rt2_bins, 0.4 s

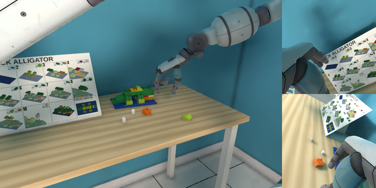R 573 -139 851, 0 4 -100, 53 85 4, 29, tips 21 23 153, 22 91 155, 9 54 93. L 637 451 1133, 0 0 -100, -100 0 0, 119, tips 21 14 152, 30 -130 154, 6 -130 154. Base. Camera -151 461 1199, 78 -50 -37, -53 -85 1

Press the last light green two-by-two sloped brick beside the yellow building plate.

0 95 116 121 127 127 187 193 128 128 128 128 128 128 128 128 128 128 128 128 128 128 128 0 128 128 128 128 128 128 128 128 128 128 128 128
